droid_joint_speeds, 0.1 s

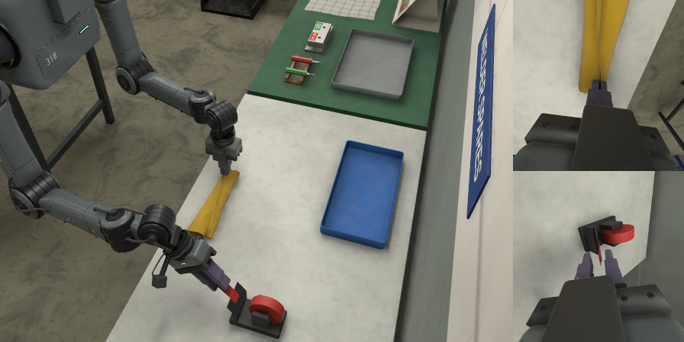R joints 7 5 11 99 -28 -66 -71, 588 -305 971, 61 2 -79, 79 2 61, 24. L joints 4 -3 -18 95 -10 -101 -62, 433 93 891, 0 0 -100, -100 0 0, 2. Torso joints 556. Base. Camera 877 -824 1976, -24 64 -73, 94 35 -1

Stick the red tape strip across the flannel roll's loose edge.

[0.00, 0.00, 0.00, 0.00, 0.00, 0.00, 0.00, 1.00, 0.00, 0.00, 0.00, 0.00, 0.00, 0.00, 0.00, 1.00, 0.000, 0.000, 0.000, 0.00]
